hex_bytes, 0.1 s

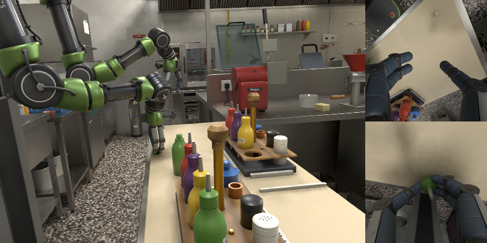R -112 302 887, 0 100 0, 38 0 -92, 14, tips 0 -14 143, 12 17 146, -12 17 146. L -50 131 1162, 0 100 0, 59 0 80, 47, tips 0 33 146, 12 -31 147, -12 -31 146. Base. Camera 1238, -1 23 97, 100 5 0

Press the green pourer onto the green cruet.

8017FC7D1800800800FFF8008008008007EE7FA8007F47F9800800800800800800A0F800800800800800800800800800800800800
